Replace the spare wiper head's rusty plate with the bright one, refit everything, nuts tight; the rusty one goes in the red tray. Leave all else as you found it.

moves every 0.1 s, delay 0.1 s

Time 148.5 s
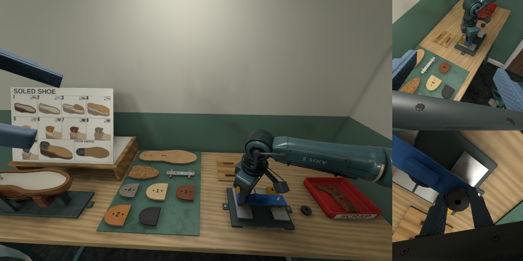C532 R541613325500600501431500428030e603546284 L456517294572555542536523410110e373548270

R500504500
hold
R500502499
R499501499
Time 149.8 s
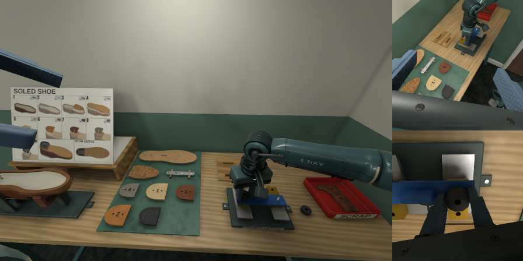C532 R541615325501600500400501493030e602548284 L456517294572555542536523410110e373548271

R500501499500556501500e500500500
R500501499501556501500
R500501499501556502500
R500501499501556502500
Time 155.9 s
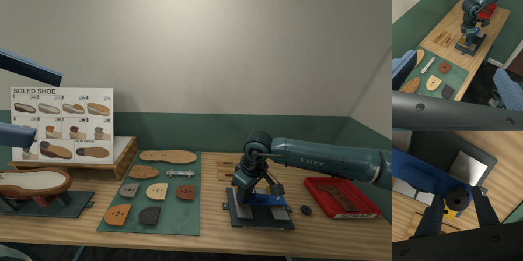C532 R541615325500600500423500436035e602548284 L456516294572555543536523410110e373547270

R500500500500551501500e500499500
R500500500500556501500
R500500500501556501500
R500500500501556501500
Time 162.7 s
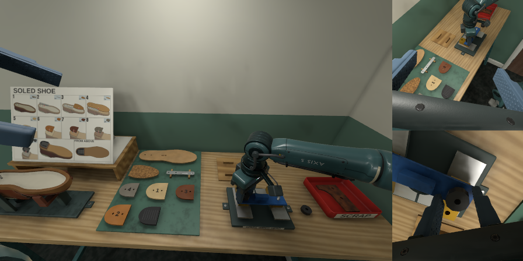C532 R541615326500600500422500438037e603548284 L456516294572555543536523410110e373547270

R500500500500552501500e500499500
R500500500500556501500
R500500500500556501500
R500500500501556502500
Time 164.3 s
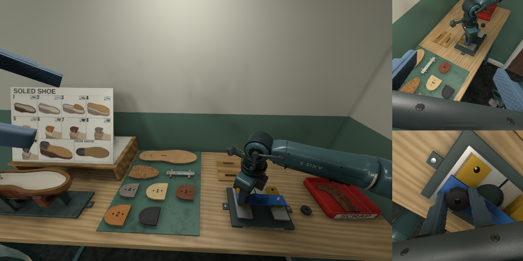C532 R541615326500600500574500567031e603553284 L456517294572555543536523410110e373548270

R500501499500555501500
R500501499500556501500
R500501499500556501500
R500501499500556501500
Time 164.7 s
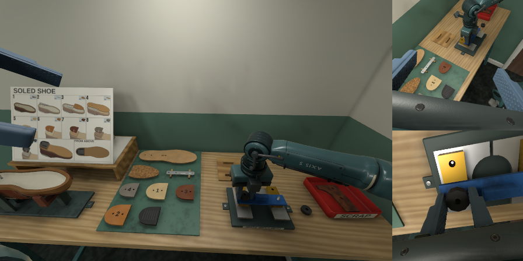C532 R541615326500600500600500492031e603554283 L456516294572555542536523410110e373547270

R500501499501555501500
R500501499501555502500
R500501499501556502500e500504499
R500501499501556502500
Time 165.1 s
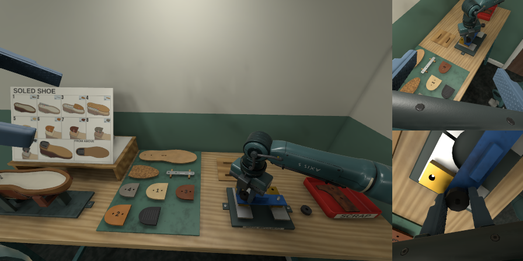C532 R541615326501600500562500421031e602557283 L456516294572555542536523410110e373547270

R500501499501556501500
R500501499501551501500
R500501499501532501500
R500501499501513501500
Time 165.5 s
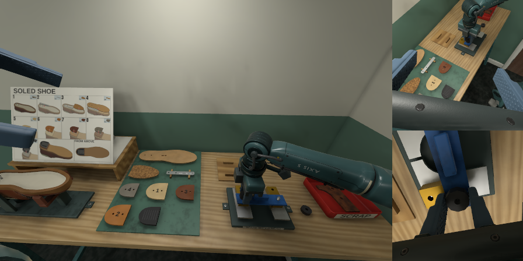C532 R541615326500600499486499401031e602559283 L456516294572555542536523410110e373547270

hold
hold
R500500500500500500500
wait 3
R500500499501476499511
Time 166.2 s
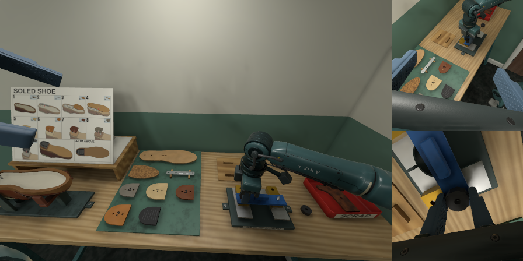C532 R541615326500600500474500403031e602559283 L456516294572555542536523410110e373547270

R500501499500453499500
R500501499500444499500
R500500500500444499500
R500499500500444499500
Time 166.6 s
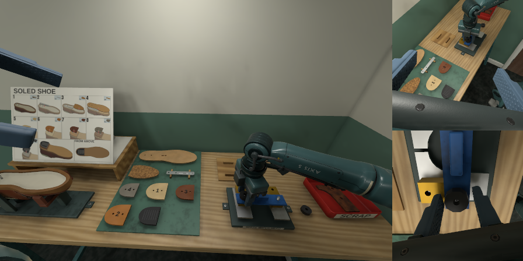C532 R541616325500600500528500404042e602558283 L456516294572555543536523410110e373547270

R500500501500444499500
R500500501500444499500
R500500500499444499500
R500500500499444499500
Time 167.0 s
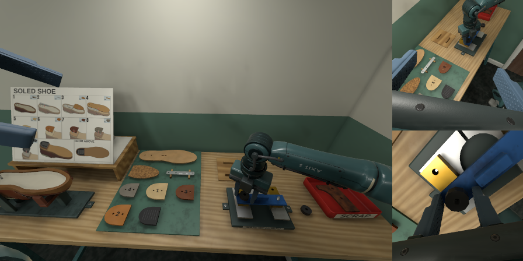C532 R541616326500600500589500455042e603556283 L456516294572555543536523410110e373547270

R500500500500445499500
R500499500500444499500
R500499500500444499500
R500500500499445499500
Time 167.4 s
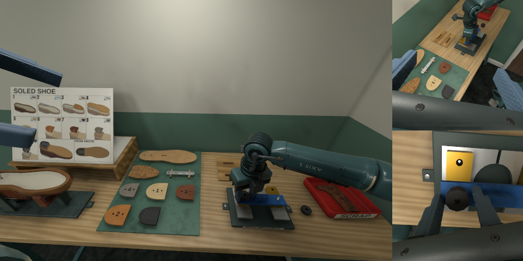C532 R541615325500600500594500535042e603554283 L456516294572555543536523410110e373547270

R500500500499444499500
R500500500499444499500
R500500500500445499500
R500500500500444499500
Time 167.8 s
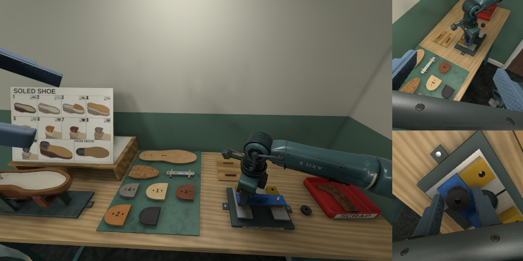C532 R541615325500600500538500592042e603552284 L456516294572555543536523410110e373547270

R500500500499444499500
R500500500499445499500e500493501
R500500500500444499500
R500499500500445499500
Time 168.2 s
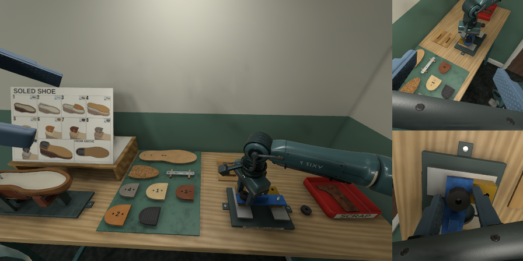C532 R541615325500600500458500591042e603550284 L456516294572555543536523410110e373547270

R500500500499444499500
R500500501499444499500
R500500500499445499500
R500500500500444499500
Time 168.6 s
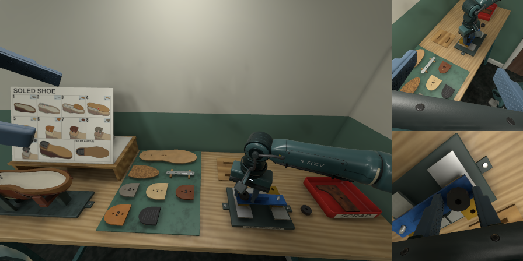C532 R541615326500600500405500531042e603549284 L456516294572555543536523410110e373547270

R500500500500444499500
R500500500500444499500
R500500500499452499460
R500500500500490499460
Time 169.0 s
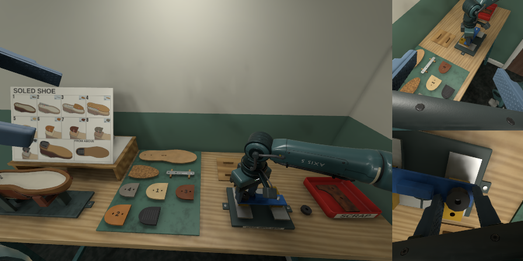C532 R541615326500600501413500451042e603548284 L456516294572555543536523410110e373547270

R500500500500532500460
R500500500500552501500
R500500500501556501500e500500500
R500500500501555502500
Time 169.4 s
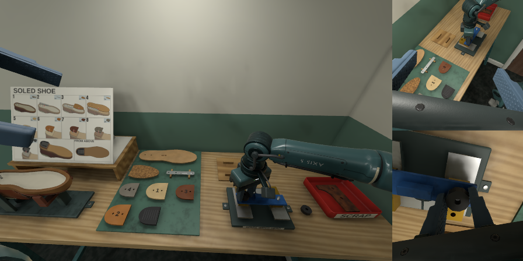C532 R541615326501600500404501473031e602548284 L456516294572555542536523410110e373547270

R500500500501555502500
R500500500501556502500
R500500500501556502500
R500500500501556502500
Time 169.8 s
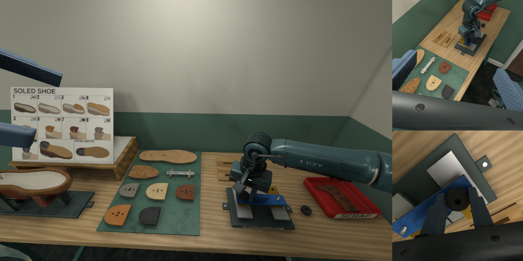C532 R541615325501600500415501552030e602549284 L456516294572555542536523410110e373547270

R501500500501556502500
R501500500501556502500e503500498
R501501500501556501500
R501501500502556501500
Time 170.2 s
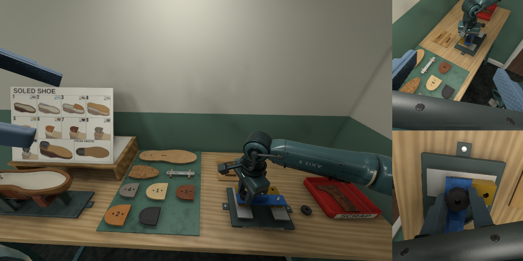C532 R541615326500600499480501598030e602550284 L456516294572555542536523410110e373547270

R501501499502556501500
R501501499501556501500
R501501499501556500500
R501501499501556500500
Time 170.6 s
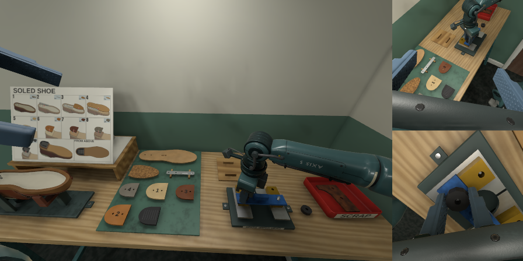C532 R541615326500600500559500581030e603552284 L456516294572555542536523410110e373547270

R501501499501556501500
R501501499501555501500
R500501499500555501500
R500501499500555501500e500504499
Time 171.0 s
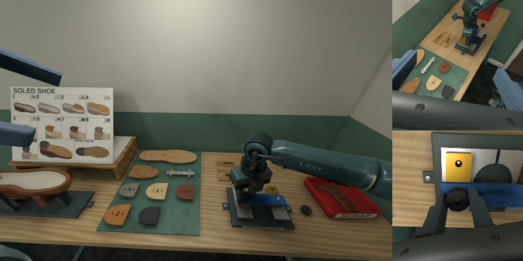C532 R541615326500600501599500512030e603554283 L456516294572555543536523410110e373547270

R500501499500555502500
R500501499501556502500
R500501499501556502500
R500501499501556502500
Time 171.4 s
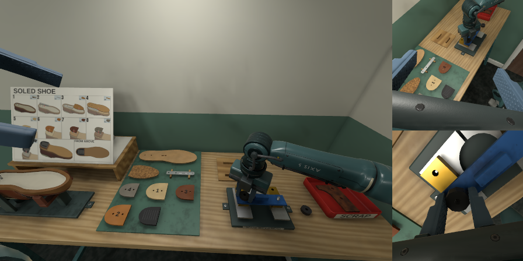C532 R541615326501600500576500435030e602557283 L456516294572555542536523410110e373547270

R500501499501555502500e500504499
R500501499501556501500
R500501499501552501500
R500501499501533501500
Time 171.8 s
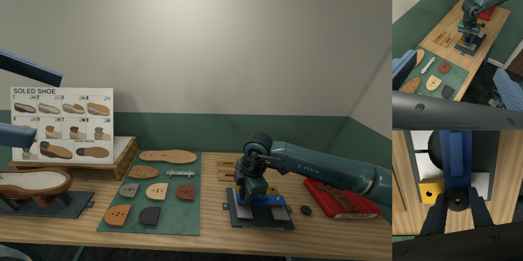C532 R541616326501600500505500400030e602559283 L456516294572555542536523410110e373548270

hold
R500501499501502500500
hold
hold
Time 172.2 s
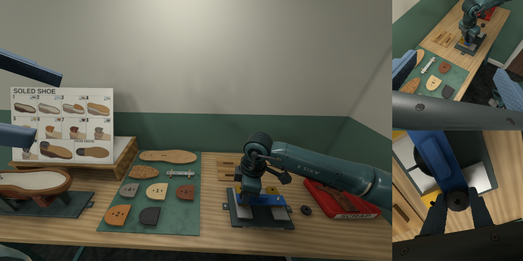C532 R541616326500600500475500403030e602560282 L456517294572555542536523410110e373547270

R500500500500500500500
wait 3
R500500500501477500511
R500501499500455499500
R500501499500446499500
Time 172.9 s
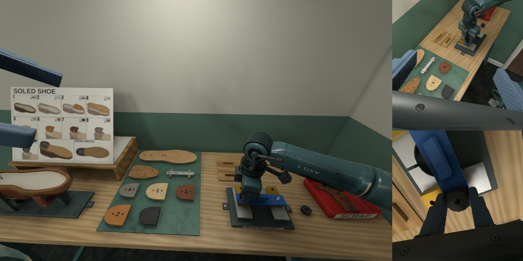C532 R541616326500600500486500401036e602560282 L456516294572555542536523410110e373547270

R499500500500447499500
R500499501500447499500
R500500500499447499500
R500500500499447499500
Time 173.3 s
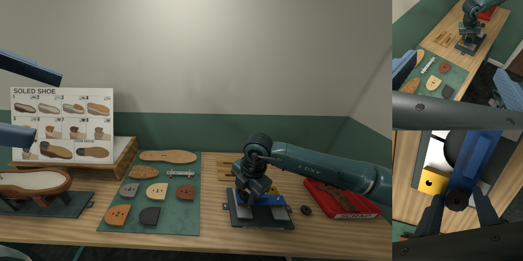C532 R541616326500600501561500421041e602557283 L456516294572555543536523410110e373547270

R500499500500447499500
R500500500500447499500
R500500500499446499500
R500500500499447499500
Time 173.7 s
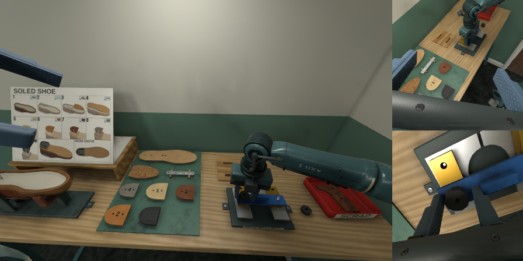C532 R541616325501600501599500487041e603555283 L456516294572555543536523410110e373547270

R500500500500447500500
R500500500500447500500
R500500500500447499500
R500500500500446499500
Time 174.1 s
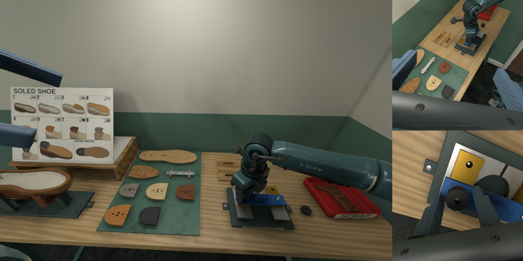C532 R541616325500600500580500561041e603554283 L456516294572555543536523410110e373547270

R500500500499446499500
R500499500499447499500
R500499500500448499500e500493501
R500500500500447499500
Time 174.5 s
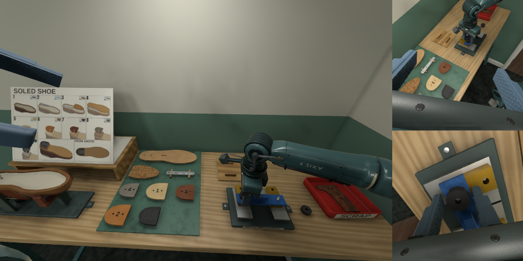C532 R541616325500600500513500599041e603552284 L456516294572555543536523410110e373547270

R500500500500447499500
R500500501500447499500
R500500500500447499500
R500500500499447499500
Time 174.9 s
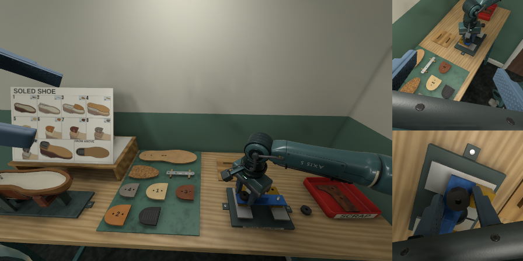C532 R541616326500600501439499579041e603550284 L456516294572555543536523410110e373548270

R500500500499447499500
R500500500500447499500
R500500500500454499460
R500500500500491499460
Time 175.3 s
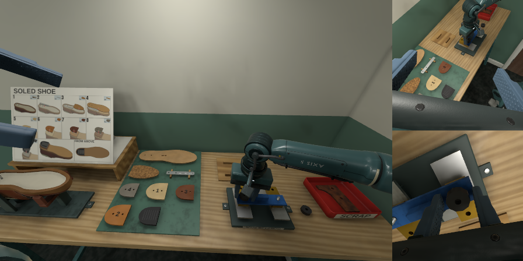C532 R541616325500600500401500513041e603549284 L456516294572555542536523410110e373548270

R500500500500531500460
R500500500501551501467
R500500500501554501500e500500500
R500500500500555502500
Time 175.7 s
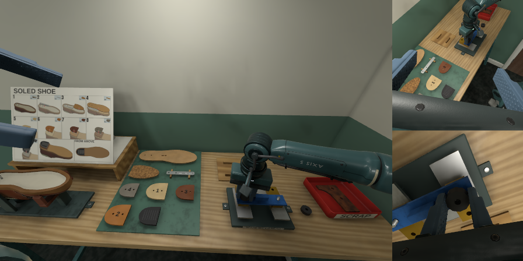C532 R541616325500600500407500536029e603550284 L456517294572555542536523410110e373548270

R500500500501555502500
R501500500501555502500
R501500500501555502500
R501501500502555501500
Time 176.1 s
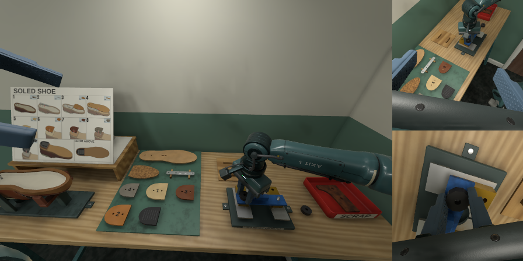C532 R541616325501600499461501592028e602551284 L456517294572555542536523410110e373547270

R501501500502555501500
R501501499502554501500
R501501499502553501500e501502499
R501501499501543501500
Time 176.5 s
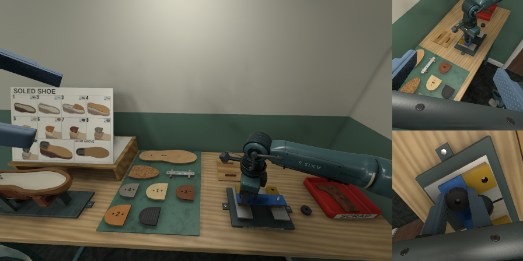C532 R541616326500600499540500592028e602553284 L456517294572555542536523410110e373548270

R501501499501532501500
R501501499501527500500
R501501499501526500500
R501501499501526501500
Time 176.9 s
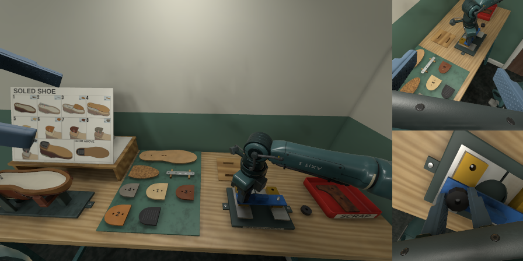C532 R541616326500600500581500559028e602553284 L456517294572555542536523410110e373548270

R501501499501526501500
R500501499501526501500
R500501499500526500500
R500501499500526501500
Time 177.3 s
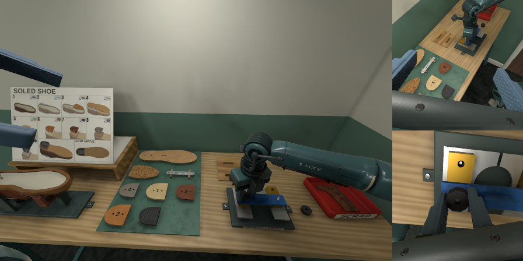C532 R541616326500600500597500524028e603554283 L456517294572555542536523410110e373548270

R500501499500526501500
R500501499500520501500
R500501499500514501500
R500500500500499500500
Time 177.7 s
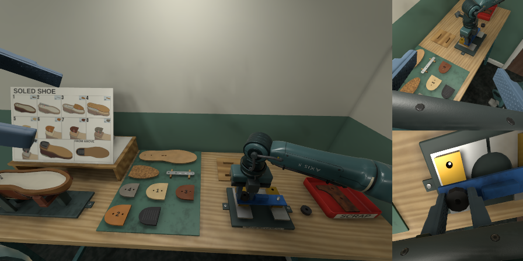C532 R541616326500600500600500491028e602555283 L456517294572555542536523410110e373548270

hold
hold
hold
hold
R500500500500503500500
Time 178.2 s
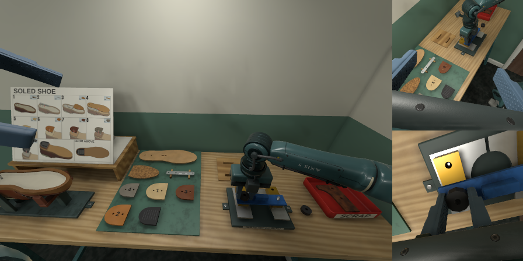C532 R541616326500600500600500491028e602556283 L456516294572555542536523410110e373547270

R500500500500509500500
R500500500500514500500
R500500500500514500500
R500500500500511500500
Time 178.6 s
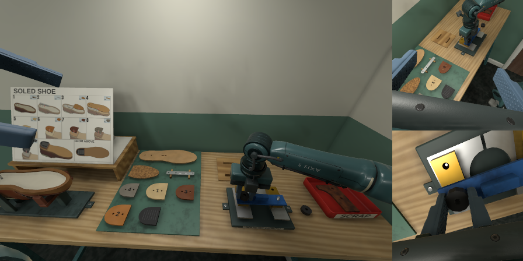C532 R541616326500600500598500480028e602556283 L456516294572555543536523410110e373548270

R500500500500507500516
hold
hold
R500500500500502500500
